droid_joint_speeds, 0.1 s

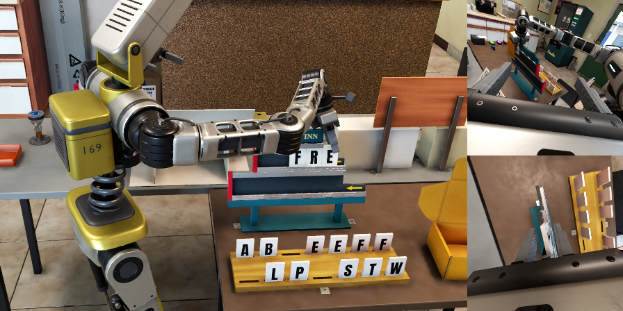R joints 87 17 -80 60 -120 99 61, 610 -173 1058, 22 -31 -92, -39 -90 21, 29. L joints -2 32 53 137 -53 88 -21, 269 241 1222, 38 -92 -7, -92 -39 8, 110. Torso joints 475. Base. Camera -347 -1195 1804, 45 74 -50, 87 -50 4

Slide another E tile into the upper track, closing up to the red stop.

[0.13, -0.08, 0.03, -0.19, 0.04, 0.05, -0.14, 0.74, 0.00, 0.00, 0.00, 0.00, 0.00, 0.00, 0.00, 0.00, 0.000, 0.000, 0.000, 0.00]
